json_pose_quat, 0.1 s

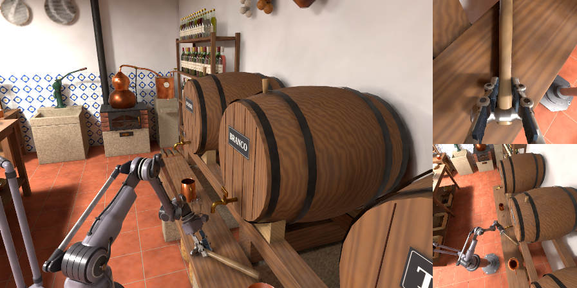R 504 -62 24, -7 -58 -81, -99 13 0, 23. Camera -354 -525 830, 85 41 -32, 44 -90 0
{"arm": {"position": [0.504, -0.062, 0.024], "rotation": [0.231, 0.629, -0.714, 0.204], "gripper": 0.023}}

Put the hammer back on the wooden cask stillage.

{"arm": {"position": [0.504, -0.062, 0.023], "rotation": [0.235, 0.629, -0.712, 0.203], "gripper": 0.060}}
